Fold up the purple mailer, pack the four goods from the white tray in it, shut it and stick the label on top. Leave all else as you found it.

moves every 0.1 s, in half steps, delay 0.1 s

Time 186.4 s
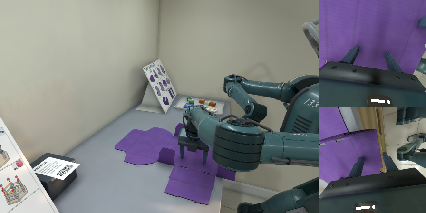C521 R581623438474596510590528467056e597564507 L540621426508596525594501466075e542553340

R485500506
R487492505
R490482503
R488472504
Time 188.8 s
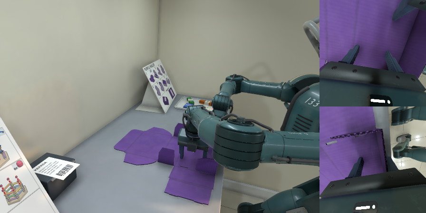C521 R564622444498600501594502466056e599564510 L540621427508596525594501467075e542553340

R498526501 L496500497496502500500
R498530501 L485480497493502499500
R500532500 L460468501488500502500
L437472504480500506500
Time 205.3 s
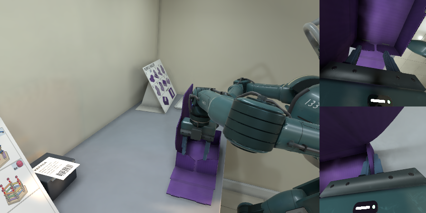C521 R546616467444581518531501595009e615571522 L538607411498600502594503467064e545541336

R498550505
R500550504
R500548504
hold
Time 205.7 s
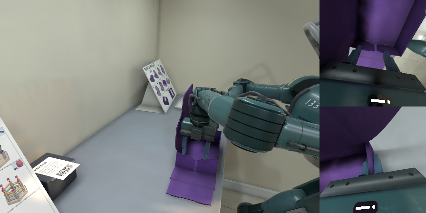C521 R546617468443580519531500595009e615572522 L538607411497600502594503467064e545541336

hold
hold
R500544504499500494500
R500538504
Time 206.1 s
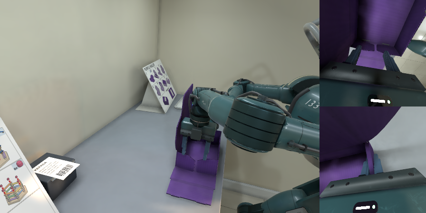C521 R546618468444580518531500595009e615572522 L538607411497600502594503467064e545541336

R500528504
R500518504
R498510505
R497506504
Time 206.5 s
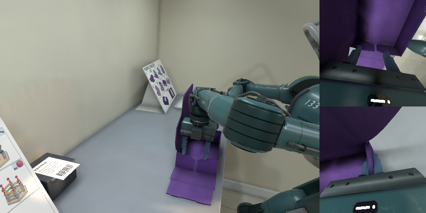C521 R546618468444581518531500595009e614572522 L538607411498600502594503467064e545541336

hold
hold
hold
hold
hold
hold
hold
R498504505
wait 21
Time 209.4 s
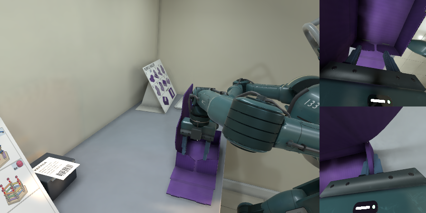C521 R546618468445581518531500595009e614571522 L538607411498600502594503467064e545540336

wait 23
R497508504
R497516504
R497524504
R498530505
R498534505
R498540505
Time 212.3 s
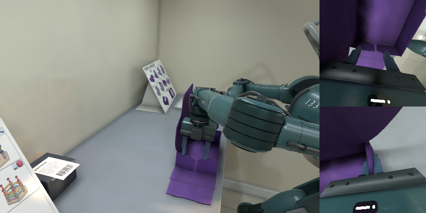C521 R546618468445581518531500595009e614572522 L538607411497600502594503467064e545541336

R498542505
hold
hold
R495506503499500498500
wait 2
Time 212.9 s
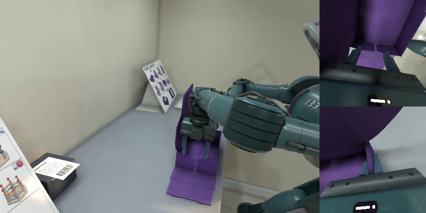C521 R546618468446582518531500595009e614572522 L538607411498600502594503467064e545541336

hold
R498502501500500500500
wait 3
R496508502
R497524504
R497540504
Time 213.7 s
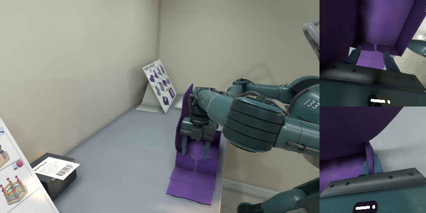C521 R546618468446582518531500595009e614571522 L538607411498600502594503467064e545540336

R498544505
R498546505
hold
hold
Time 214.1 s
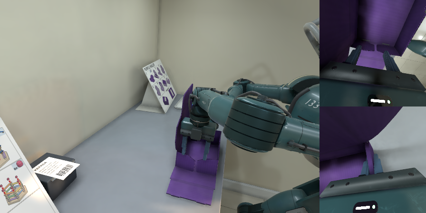C521 R546618468445581518531500595009e615572522 L538607411497600502594503467064e545541336

hold
R495506503
hold
hold
hold
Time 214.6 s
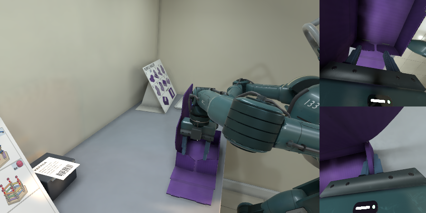C521 R546618468446582517531500595009e614572522 L538607411498600502594503467064e545541336

hold
R496504502500500500500
hold
hold
hold
R498502501
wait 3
R496502502500500500505
hold
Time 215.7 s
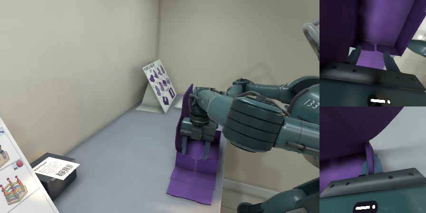C521 R546618468446582518531500595009e614571522 L538607411498600502594503467064e545540336

R498506501
R496524502500500500497
R499544503501502502500
R500546504
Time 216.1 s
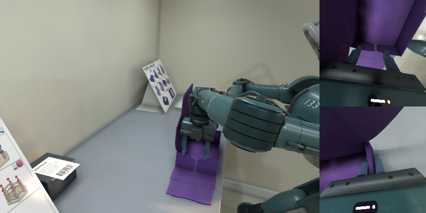C521 R546618468446582517531500595012e614572522 L538607411498600502594503467064e545540336

hold
hold
hold
hold
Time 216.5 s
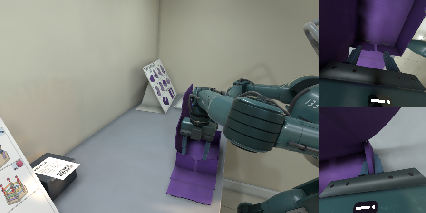C521 R546619468447583517531501595011e615572522 L538607411497600502594503467064e545541336

R496538505505500504496
R496536505
hold
hold
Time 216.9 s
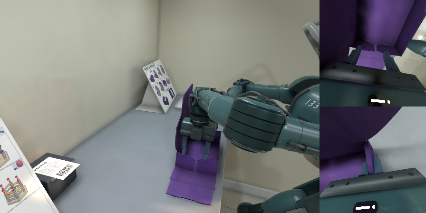C521 R546619468448583517531500595009e614572522 L538607411497600502594503467064e545541336

hold
hold
hold
R496538505
hold
hold
hold
hold
hold
hold
R496540505
R496542505
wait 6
R495504503499500498500
hold
R492504502
hold
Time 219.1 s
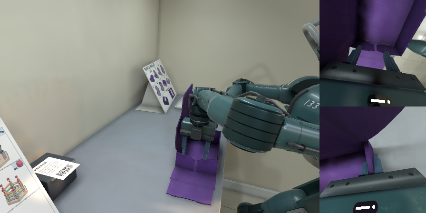C521 R547619468450585516531500595009e614572522 L538607411498600502594503467064e545541336

hold
R498502501500500500500
hold
hold
hold
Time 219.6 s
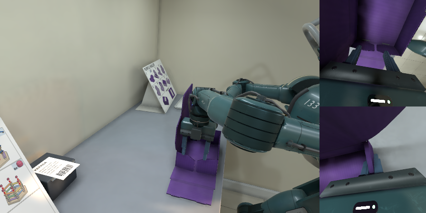C521 R547619467451586515531500595009e614571522 L537607411498600502594503467064e545540336

R496506502501500502504
R495522503504502507500
R494538505507502512500
R497546504506500511497
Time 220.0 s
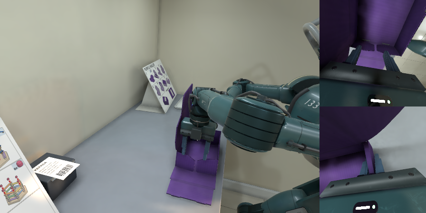C521 R546619468448583517531500595013e614572522 L538607411497600502594503467064e545540336

hold
hold
R500546504504502503497
hold
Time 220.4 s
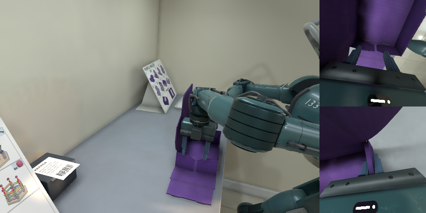C521 R546619468447583516530501595010e615572522 L538607411497600502594503467064e545541336

hold
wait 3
R500546504505502504504
hold
hold
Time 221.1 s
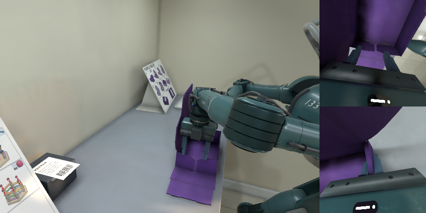C521 R546619468447583516531501595013e615572522 L537607411497600502594503467064e545541336

R497546504505502506497
hold
hold
hold
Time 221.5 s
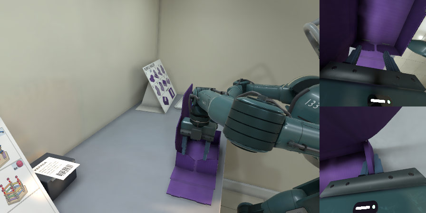C521 R546620468448584516531501595010e614572522 L537607411497600502594503467064e545541336

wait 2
R497546506507502510500
R496546505507502512500
R494546505507502514500
R494548505509502513497
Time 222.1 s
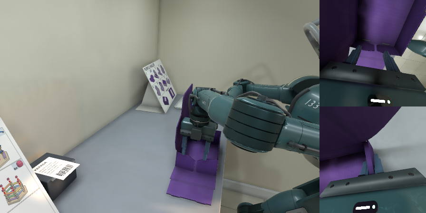C521 R546619468446583516531502595011e615572522 L537607411497600502594503467064e545541336

R497550506509502513509
hold
hold
hold
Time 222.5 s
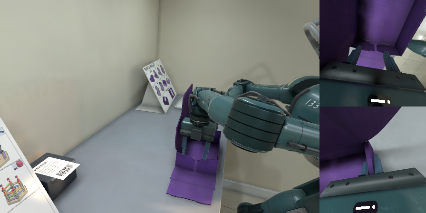C521 R546619468444581517531501595010e615572522 L537607411497600502594503467064e545541336

hold
L495504503499500498500
hold
L495506503
hold
R498552505506502508500
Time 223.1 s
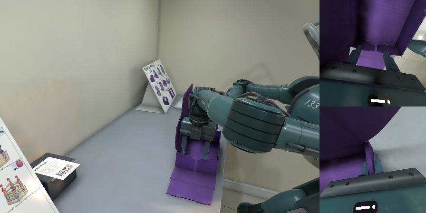C521 R546619468444581517531501595010e615572522 L537607411498600502594503467064e545541336

L496504502
hold
L496504502500500500500
hold
L496504502500500500506
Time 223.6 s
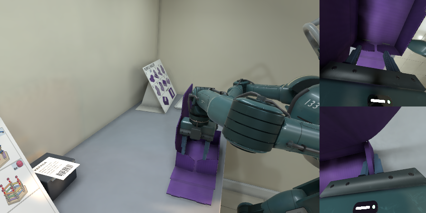C521 R546619468445582517531501595010e615572522 L537607411497600502594503467064e545541336

R500538504505502504500
R502522504504502498500 L497504504499500498500
R500508504
R497498504
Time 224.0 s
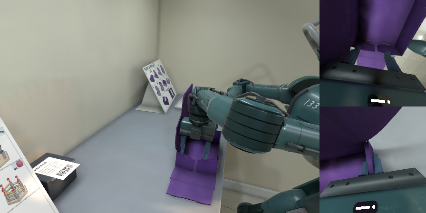C521 R546619468448584516531501595010e615572522 L537606411498600502594503467070e545541336

R497494504
R496496502 L500504500
hold
R498500501
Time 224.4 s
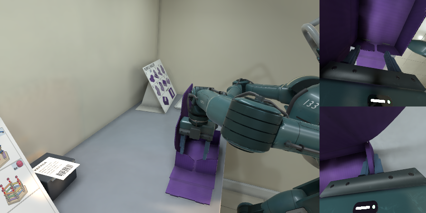C521 R546618468447583518531500595010e615571522 L537606411498600502594503467070e545541336

hold
hold
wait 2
R502502499
hold
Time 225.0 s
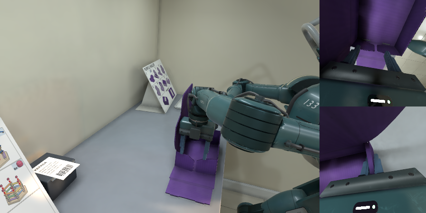C521 R546618468446582518531500595010e615571522 L537606411498600502594503467070e545540336

hold
hold
R500502500500500500514 L506520495498500496500
L513534491495500496500
L515542490
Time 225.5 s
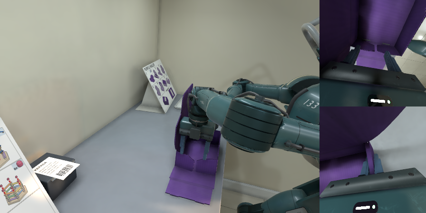C521 R546618468446582518531500595014e615571522 L537607411498600502594503467070e545541336

L515550490495500494500
R498502501 L513556491
L513562491
hold
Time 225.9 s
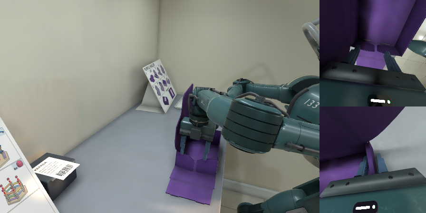C521 R546618468446582518531500595024e615571522 L537607411497600502594504467070e544541336

hold
L496504500500500500500
hold
L496504502
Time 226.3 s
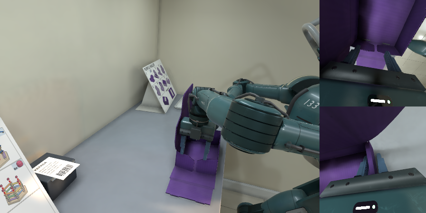C521 R546618468446582518531500595024e615572522 L537606411497600502594504467070e545541336

hold
R498502501
hold
L500504500
hold
L500502500
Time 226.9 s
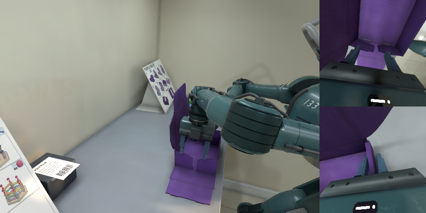C521 R546618468446582518531500595024e615571522 L536606411497600502594504467070e545541336

L505502497
L510504497
L510510497
L505516497
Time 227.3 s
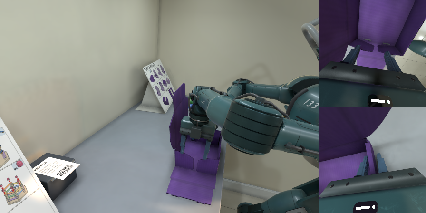C521 R546618468446582518531500595024e615571522 L537606411497600502594504467070e545541335

L504522498
L504526498
hold
hold
L505526497498500496492
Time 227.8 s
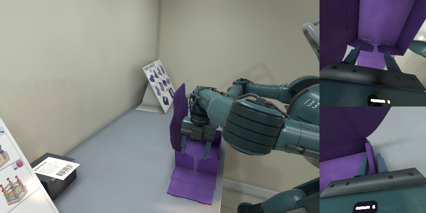C521 R546618468446582518532500595024e615571522 L537606411496600503594505467069e545541335

L505528497
L505526497499500498500
L504526498
hold
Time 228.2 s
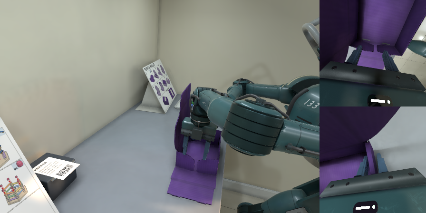C521 R546618468446582518531500595024e615571522 L538607411496600503594504467060e545542335

hold
R497504499500498500484
hold
R496508500500498500500
R496512500
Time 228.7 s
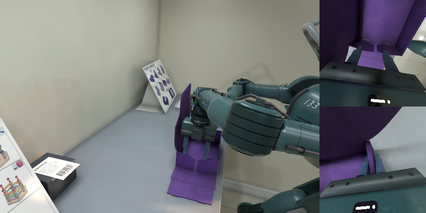C521 R546618468446582518531500595009e615571523 L538607411496600503594505467060e544542335

R496518497
R496524497
R496530497
R496534497
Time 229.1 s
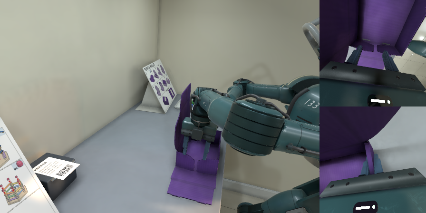C521 R546618468445582518530500595009e615572522 L538607411496600503594505467060e544542335

R496538497
R496540497
R496540497
R496540497
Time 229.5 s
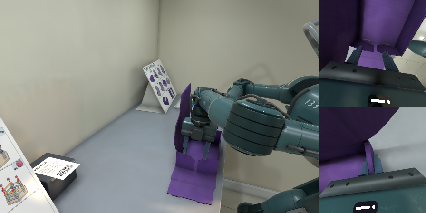C521 R546619468446582518530500595010e615572522 L538607411496600503594505467060e544542335

hold
hold
hold
hold
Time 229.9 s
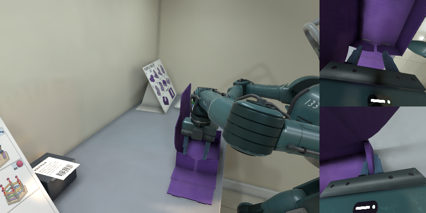C521 R546619468446582518531500595009e615572522 L538607411496600503594505467060e544542335

hold
R495538498499500503505 L505516506496498493500
L507506514494494489500
R495536498 L509486509495490491500
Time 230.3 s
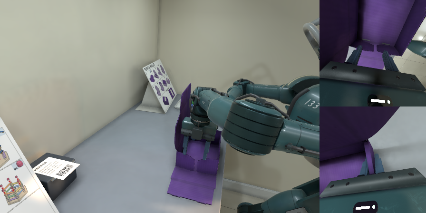C521 R546619468446583517530500595014e615572522 L538606411498600502595503468060e544542336

L506468490497486495500e507476492
R494534501505500504500 L505466466499470498500
L504482448500454500500
R495530503 L503494437500442500500
